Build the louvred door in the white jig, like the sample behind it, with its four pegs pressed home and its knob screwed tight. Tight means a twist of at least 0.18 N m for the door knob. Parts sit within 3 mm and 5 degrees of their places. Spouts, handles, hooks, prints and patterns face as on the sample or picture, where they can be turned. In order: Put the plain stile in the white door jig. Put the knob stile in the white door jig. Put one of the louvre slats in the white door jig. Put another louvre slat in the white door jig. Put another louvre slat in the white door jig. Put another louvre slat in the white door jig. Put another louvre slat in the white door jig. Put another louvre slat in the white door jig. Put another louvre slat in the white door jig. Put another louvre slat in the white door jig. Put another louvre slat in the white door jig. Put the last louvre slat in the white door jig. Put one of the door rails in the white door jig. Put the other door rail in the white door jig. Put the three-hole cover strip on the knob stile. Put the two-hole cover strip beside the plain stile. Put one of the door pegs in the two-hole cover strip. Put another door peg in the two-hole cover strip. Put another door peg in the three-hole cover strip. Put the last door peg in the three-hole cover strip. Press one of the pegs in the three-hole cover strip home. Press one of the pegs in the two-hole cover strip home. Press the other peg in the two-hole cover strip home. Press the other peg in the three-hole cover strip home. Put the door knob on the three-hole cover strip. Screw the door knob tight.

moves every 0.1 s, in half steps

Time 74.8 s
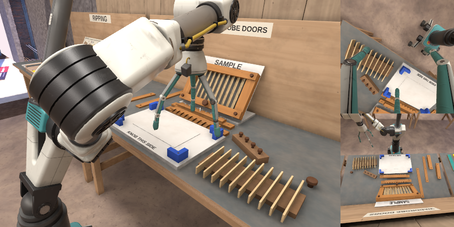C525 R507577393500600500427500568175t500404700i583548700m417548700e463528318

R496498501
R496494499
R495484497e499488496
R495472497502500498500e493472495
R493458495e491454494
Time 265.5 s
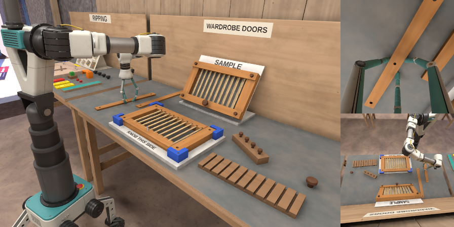C525 R428637584500600500563499422050t500467701i526516701m474516701e475542513

R498418498502502502500
R500392490502504502500
R510386461500514500500e525444452
R523396426500526500500e535446421
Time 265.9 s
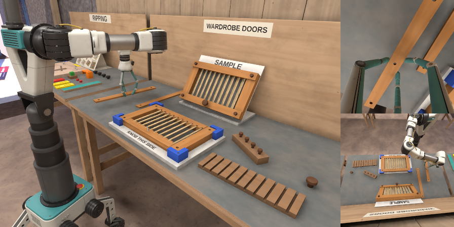C525 R428625584500600501562501421050t500467701i526516701m474516701e477535509

R534426387498540500500e544460387
R542456360500550500500
R547480345498556500500
R551492340498560500500
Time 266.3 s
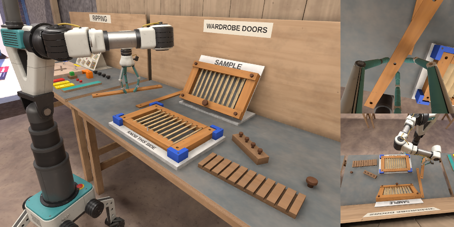C525 R436613563500600501539501408050t500467701i526516701m474516701e485530489

R550496338498560500500
R550496336498560500500
R550496336498560500500
R550498336498560500500
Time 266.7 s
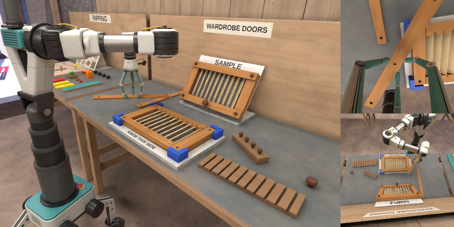C525 R445613537500600501506501400050t500467701i526516701m474516701e487532459

R550498336498560498500
R550498336498560498500
R550496336498560498500
R550496336498560500500e386522297
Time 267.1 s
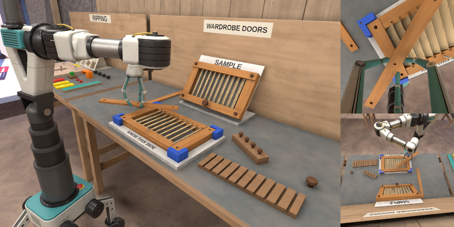C525 R453613514500600501477501403050t500467701i526516701m474516701e478534425

R550496336498560500500e366524307
R550498338498560500500e351526323
R547498343498558498500e346524348
R543504354498552498500
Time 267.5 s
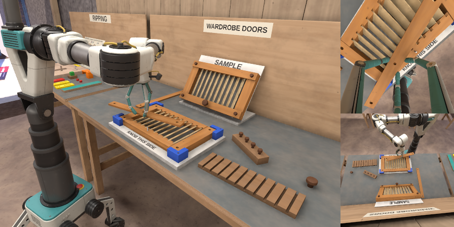C525 R463613484500600501442500418050t500467701i526516701m474516701e456538395

R532514389498540498500
R521524426498526500500
R510522461500514500500
hold
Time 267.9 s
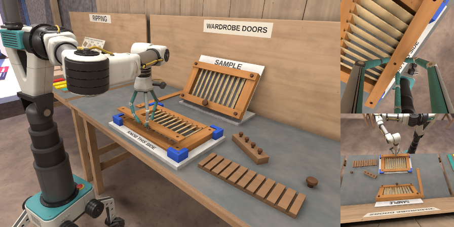C525 R467616469500600500428500430050t500467701i526516701m474516701e441539384

R499502494500502498500
hold
hold
hold
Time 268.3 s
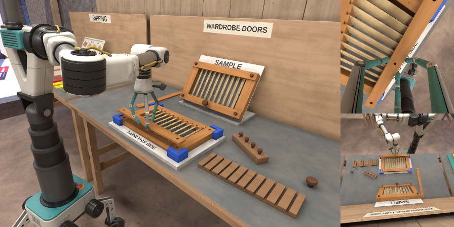C525 R468617468500600500428500431050t500467701i526516701m474516701e440539384

hold
hold
R499498504
hold
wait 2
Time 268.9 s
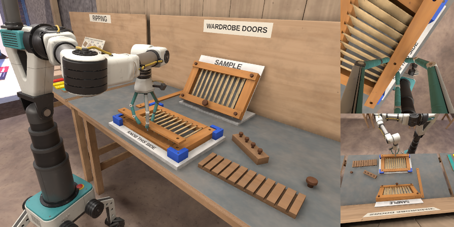C525 R468617469500600500428500431050t500467701i526516701m474516701e441539384

hold
R496502501498502500500
R496508501498502502500
R496518501
R496524501
